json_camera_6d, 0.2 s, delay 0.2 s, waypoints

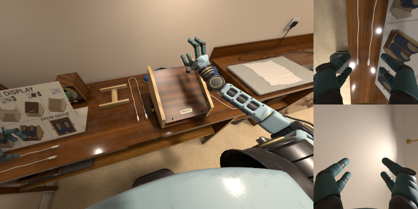R 162 -278 522, -43 -86 28, 16 -38 -91, 72, tips 19 -44 131, 19 44 131, -19 44 131, -19 -44 131. L -606 182 445, 0 60 80, -33 -75 57, 66, tips 19 41 131, 19 -41 131, -19 -42 131, -19 41 131. Base. Camera 592, 0 -60 -80
{"right": {"position": [0.162, -0.278, 0.522], "rotation": [-0.888, 0.350, -0.297, 0.157, -0.377, -0.913], "gripper": 0.072, "thumb": [0.019, -0.044, 0.131], "index": [0.019, 0.044, 0.131], "middle": [-0.019, 0.044, 0.131], "ring": [-0.019, -0.044, 0.131]}, "left": {"position": [-0.606, 0.182, 0.445], "rotation": [-0.944, 0.264, -0.198, -0.330, -0.752, 0.571], "gripper": 0.066, "thumb": [0.019, 0.041, 0.131], "index": [0.019, -0.041, 0.131], "middle": [-0.019, -0.042, 0.131], "ring": [-0.019, 0.041, 0.131]}, "base": [0.000, 0.000, 0.000]}

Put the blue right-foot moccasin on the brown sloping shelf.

{"right": {"position": [0.160, -0.277, 0.520], "rotation": [-0.888, 0.354, -0.295, 0.156, -0.371, -0.915], "gripper": 0.072, "thumb": [0.019, -0.045, 0.131], "index": [0.019, 0.045, 0.131], "middle": [-0.019, 0.044, 0.131], "ring": [-0.019, -0.045, 0.131]}, "left": {"position": [-0.606, 0.183, 0.444], "rotation": [-0.947, 0.261, -0.189, -0.322, -0.754, 0.573], "gripper": 0.066, "thumb": [0.019, 0.041, 0.132], "index": [0.019, -0.041, 0.131], "middle": [-0.019, -0.042, 0.131], "ring": [-0.019, 0.040, 0.131]}, "base": [0.056, 0.018, 0.195]}
